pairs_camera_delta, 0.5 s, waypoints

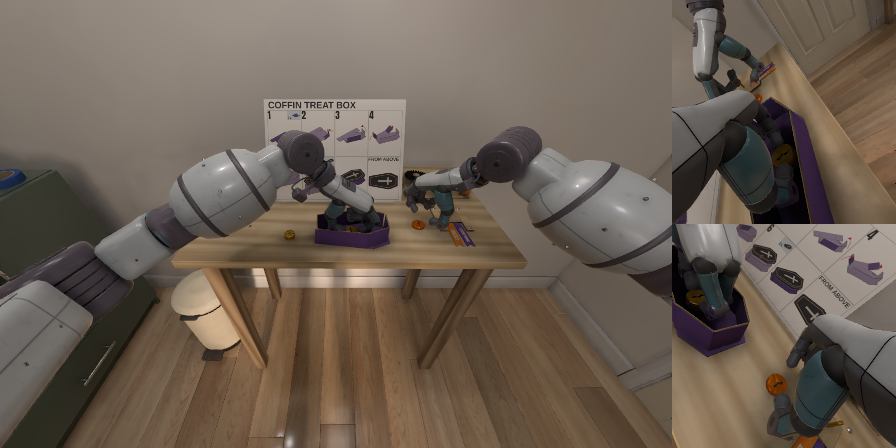R 237 -17 657, -1 76 65, -51 -56 65, 27, tips 24 25 133, 25 91 135, 8 54 93. L 41 20 646, -1 71 70, -100 2 -3, 15, tips 24 -33 134, 26 -82 135, 9 -55 83. Base. Head 0 40. Camera 444, 0 -77 -64

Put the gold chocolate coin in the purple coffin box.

R: position x=+0 y=+0 z=+0 grip=+1 thumb thumb_x=+0 thumb_y=-1 thumb_z=+0 index index_x=+0 index_y=+0 index_z=+0 middle middle_x=+0 middle_y=+0 middle_z=+0 | L: position x=+0 y=-13 z=-11 grip=+6 thumb thumb_x=+0 thumb_y=+5 thumb_z=+0 index index_x=+0 index_y=-4 index_z=+0 middle middle_x=+0 middle_y=+0 middle_z=+1 | base forward=+0 left=+0 turn_left=+0.0 | head pan=-0.1 tilt=+0.0
